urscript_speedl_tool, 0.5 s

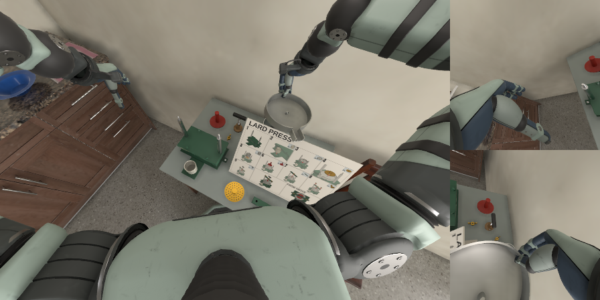R 205 391 407, 5 96 -28, -13 29 95, 0, tips 13 34 104, 18 43 105, 3 43 105, -10 39 103. L -307 336 354, -1 100 1, 14 1 -99, 81, tips 13 10 103, 18 -89 104, 3 -89 105, -11 -90 102. Base. Head -8 64. Camera 738, 0 90 43, 100 0 0

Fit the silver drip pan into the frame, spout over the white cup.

speedl(in_tool([0.207, 0.036, 0.012, 0.00, 0.16, 0.48]), a=5) # right
rq_move(254) # right
set_thumb([0.000, 0.000, 0.000]) # right
set_index([0.000, 0.000, 0.000]) # right
set_middle([0.000, 0.000, 0.000]) # right
set_ring([0.000, 0.000, 0.000]) # right
speedl(in_tool([-0.001, 0.000, 0.000, 0.00, 0.00, 0.00]), a=5) # left
rq_move(0) # left
set_thumb([0.000, 0.000, 0.000]) # left
set_index([0.000, 0.000, 0.000]) # left
set_middle([0.000, 0.000, 0.000]) # left
set_ring([0.000, 0.000, 0.000]) # left
set_base([0.000, 0.000, 0.000])
set_head([0.00, 0.00])
